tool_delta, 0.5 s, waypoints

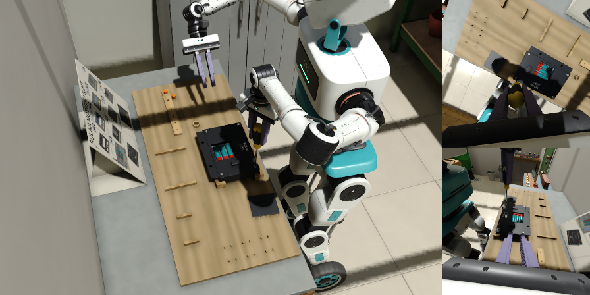R -38 1264 1363, 21 64 -74, -96 0 -28, 20. L 122 1244 1094, 0 100 -1, -78 1 62, 33. Base. Camera 2312, 0 76 65, 100 0 0

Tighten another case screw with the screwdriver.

R500501500 L501500505500500630467 B500500500
